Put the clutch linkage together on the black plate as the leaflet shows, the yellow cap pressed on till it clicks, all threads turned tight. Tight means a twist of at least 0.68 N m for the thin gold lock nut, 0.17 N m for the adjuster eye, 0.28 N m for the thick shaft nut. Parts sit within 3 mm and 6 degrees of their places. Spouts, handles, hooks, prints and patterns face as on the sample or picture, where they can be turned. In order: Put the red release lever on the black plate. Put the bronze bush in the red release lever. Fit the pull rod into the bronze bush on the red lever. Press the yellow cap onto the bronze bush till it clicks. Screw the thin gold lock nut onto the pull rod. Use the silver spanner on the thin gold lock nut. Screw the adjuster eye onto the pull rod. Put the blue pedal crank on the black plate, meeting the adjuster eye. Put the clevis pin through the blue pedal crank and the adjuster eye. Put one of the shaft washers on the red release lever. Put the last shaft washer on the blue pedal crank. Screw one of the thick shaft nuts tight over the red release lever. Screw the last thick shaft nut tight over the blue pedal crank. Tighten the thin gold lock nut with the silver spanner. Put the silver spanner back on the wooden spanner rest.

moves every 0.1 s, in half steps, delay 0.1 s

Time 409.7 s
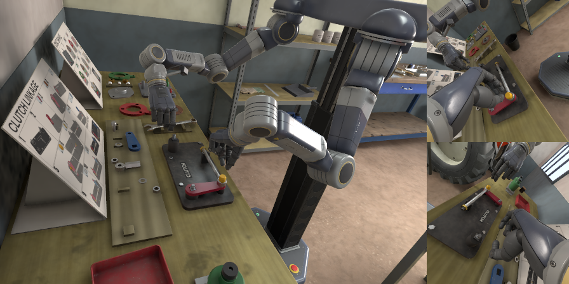C531 R478608436505600492545491411019t516523606i517569607m506543574r490540566l479539560e512573516 L526604397500600502536502407003t515462625i524444625m507444625r490460566l478460559e594592390

R506516441496504502500t501501500i500501500m500500501l499500500
R506524452m500500501r500500501l500500501
R506530463498502501500
R505526474i500501500
R503518486
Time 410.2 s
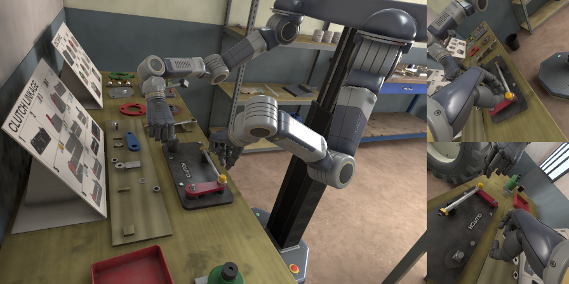C531 R479614424504600491543490410018t517524606i517569607m506543574r490540566l479539560e513572508 L526604397500600502536502407003t515462625i524444625m507444625r490460566l478460559e594592390

R501508497
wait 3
R503500501
hold
R503500503 L501498502
R504498505
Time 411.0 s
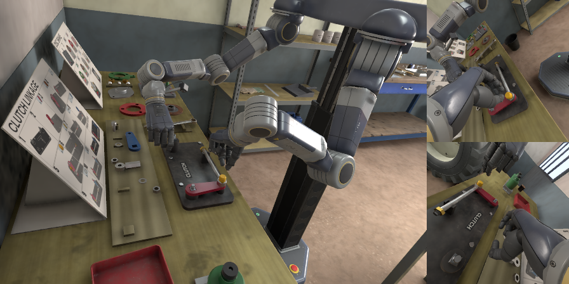C531 R479616423504599491543490410018t517524606i517570607m506543574r490540566l479539560e513572506 L526605397500600503536502407003t515462625i524444625m507444625r490460566l478460559e594592390

hold
hold
hold
B503500500
B512500500
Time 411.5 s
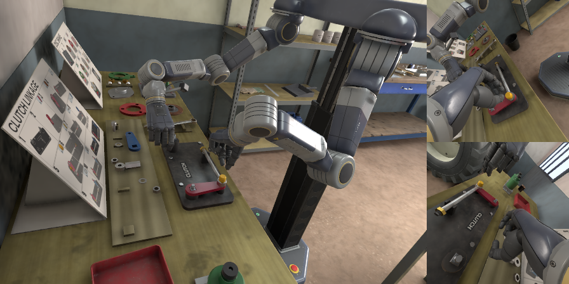C531 R479616423504599491543490410018t517524606i517570607m506543574r490540566l479539560e513572507 L525604397500600502536502407003t515462625i524444625m507444625r490460566l478460559e593592390

B525500500
B536500500
B542500500
B543500500
B538500500
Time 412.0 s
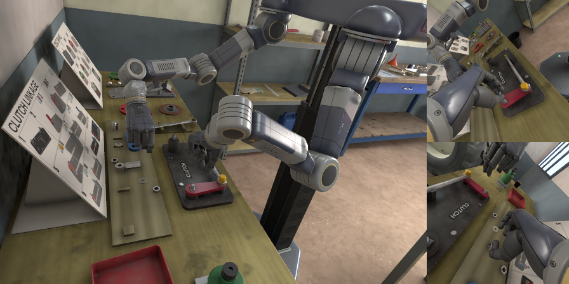C531 R463616417504599491543490410018t517524606i517570607m506543574r490540566l479539560e500572501 L509605391500600503536502407003t515462625i524444625m507444625r490460566l478460559e580592385

R509494505 B530500500
B518500500
hold
hold
hold
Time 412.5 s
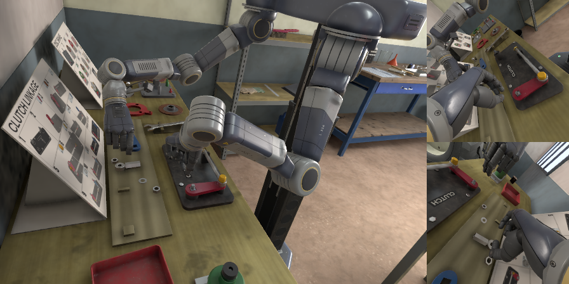C531 R453616413504599491543490410018t517524606i517570607m506543574r490540566l479539560e487573497 L499604387500600503536502407003t515462625i524444625m507444625r490460566l478460559e568592380

hold
hold
hold
hold
hold
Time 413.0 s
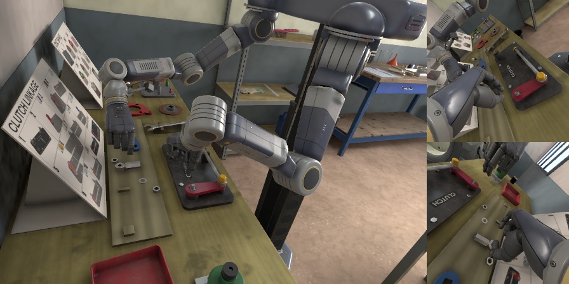C531 R453616413504599491543490410018t517524606i517570607m506543574r490540566l479539560e487572496 L499605387500600503536502407003t515462625i524444625m507444625r490460566l478460559e568592380

hold
hold
R501504502
R501512502
R501522502
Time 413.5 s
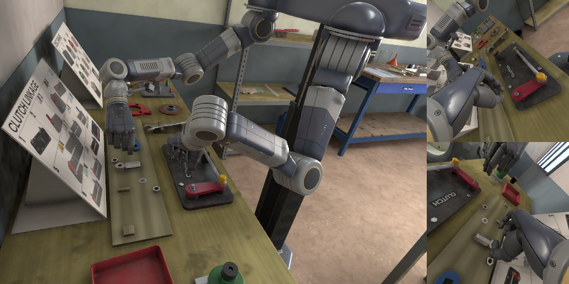C531 R453617413504599491543490410018t517524606i517570607m506543574r490540566l479539560e488573496 L500604387500600503536502407003t515462625i524444625m507444625r490460566l478460559e568592380

R502530504
R504534505500502500500
R502534504
R502524504
R502514504
